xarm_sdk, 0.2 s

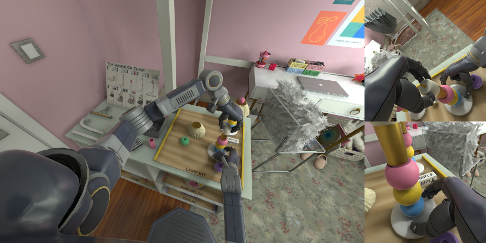R 476 -67 42, 50 46 -73, 74 -67 9, 58, tips 21 11 124, 24 81 125, 7 88 125, -10 40 63, -21 40 57. L 495 -47 230, 0 -1 -100, -1 100 -1, 27, tips 15 -26 124, 24 -68 125, 6 -68 125, -10 -40 62, -21 -39 56. Base. Camera 92 37 677, 63 20 -75, 31 -95 1
right.set_servo_cartesian([475.9, -66.9, 41.8, 173.2, -42.4, 52.2])
right.set_gripper_position(514)
right.move_thumb(20.5, 11.4, 124.3)
right.move_index(23.5, 81.3, 124.9)
right.move_middle(7.1, 87.6, 124.6)
right.move_ring(-9.6, 40.2, 63.1)
right.move_little(-21.0, 39.8, 57.5)
left.set_servo_cartesian([494.6, -46.9, 230.1, -179.5, -0.1, -179.4])
left.set_gripper_position(239)
left.move_thumb(15.2, -26.0, 123.8)
left.move_index(23.9, -68.1, 124.9)
left.move_middle(6.2, -67.9, 124.7)
left.move_ring(-9.7, -40.3, 62.4)
left.move_little(-20.9, -39.3, 56.3)
base.move(0.0, 0.0, 0.0)

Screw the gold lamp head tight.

right.set_servo_cartesian([475.1, -66.0, 35.2, 173.3, -41.8, 52.2])
right.set_gripper_position(536)
right.move_thumb(15.4, 7.8, 124.4)
right.move_index(23.5, 81.6, 124.9)
right.move_middle(6.3, 85.9, 124.8)
right.move_ring(-9.7, 40.6, 62.7)
right.move_little(-21.1, 39.9, 57.1)
left.set_servo_cartesian([495.6, -47.8, 230.2, -179.5, -0.1, -187.4])
left.set_gripper_position(106)
left.move_thumb(17.2, -46.0, 117.8)
left.move_index(22.4, -58.0, 122.3)
left.move_middle(5.7, -58.4, 121.2)
left.move_ring(-9.9, -40.3, 60.2)
left.move_little(-20.3, -39.3, 54.4)
base.move(-0.1, 0.2, 0.0)
